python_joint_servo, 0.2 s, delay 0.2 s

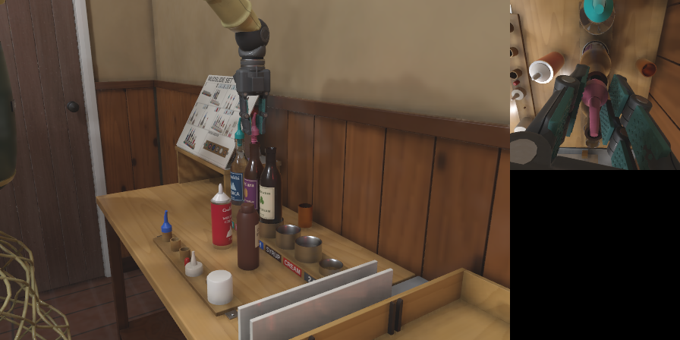R joints 136 25 22 98 -43 -53 -53, 782 -251 303, 0 0 -100, 99 -12 0, 25. Torso joints 712. Camera 364 -1266 481, 37 89 -26, 92 -39 -1
arm.servo_j([2.382, 0.432, 0.387, 1.704, -0.753, -0.920, -0.923])
arm.gripper.move(0.025)
torso.move(0.712)

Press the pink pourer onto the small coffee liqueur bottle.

arm.servo_j([2.347, 0.423, 0.377, 1.705, -0.763, -0.877, -0.916])
arm.gripper.move(0.000)
